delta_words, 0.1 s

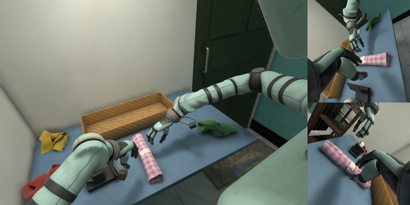R -30 519 476, -30 94 -12, -87 -33 -37, 31, tips 13 18 105, 18 61 106, 3 61 105. L -115 463 345, 3 100 8, -42 9 -90, 30, tips 13 -18 105, 18 -61 106, 4 -61 105. Base. Camera 1370, -5 56 83, 100 8 0

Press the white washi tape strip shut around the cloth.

R left 9 up 5 near 4 tipaway 1 ccw 1 tipright 3 open 24t500486500i500515500m500514500 L right 0 open 1t500500500i500500500m500500500 B500500500
